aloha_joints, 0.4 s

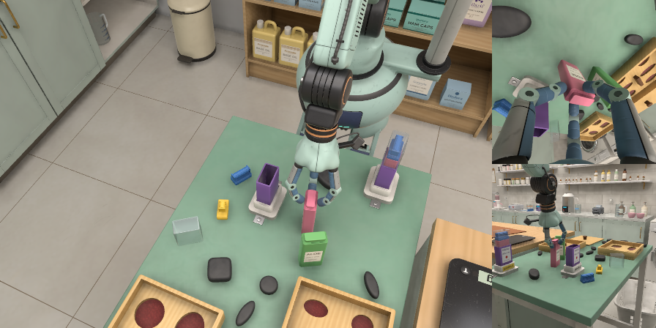R joints -3 9 124 8 20 -17, 433 39 931, 30 7 -95, 93 22 30, 31, tips 0 -22 147, 21 12 147, -21 12 147. Torso joints 234. Camera 908 127 1678, -53 -27 -80, -40 92 -4
[-0.055, 0.150, 2.167, 0.136, 0.357, -0.297, 0.22, 0.000, -0.022, 0.147, 0.021, 0.012, 0.147, -0.021, 0.012, 0.147, 0.234]

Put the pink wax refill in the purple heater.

[-0.055, 0.152, 2.171, 0.138, 0.350, -0.300, 0.08, 0.000, -0.013, 0.143, 0.008, 0.005, 0.141, -0.010, 0.006, 0.142, 0.234]
